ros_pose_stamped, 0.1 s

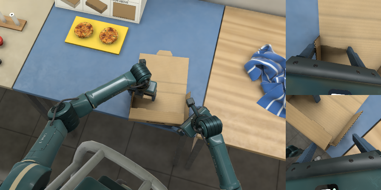R 488 -123 46, 34 38 -86, 84 -54 10, 108. L 553 72 15, 4 1 -100, -1 -100 -1, 84. Base. Camera 67 -105 1184, 38 14 -91, 28 -96 -3
right_pose: {position: {x: 0.4885, y: -0.1232, z: 0.0458}, orientation: {x: -0.839, y: -0.475, z: -0.251, w: 0.085}}
right_gripper: {position: 0.1083}
left_pose: {position: {x: 0.5533, y: 0.0719, z: 0.0154}, orientation: {x: -1.000, y: 0.003, z: -0.020, w: 0.007}}
left_gripper: {position: 0.0845}
base: {forward: 0.0000, left: 0.0000, turn_left: 0.000}

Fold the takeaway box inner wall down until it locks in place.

right_pose: {position: {x: 0.4918, y: -0.1235, z: 0.0414}, orientation: {x: -0.845, y: -0.465, z: -0.240, w: 0.106}}
right_gripper: {position: 0.1080}
left_pose: {position: {x: 0.5540, y: 0.0764, z: 0.0034}, orientation: {x: -0.999, y: -0.001, z: -0.021, w: 0.027}}
left_gripper: {position: 0.0840}
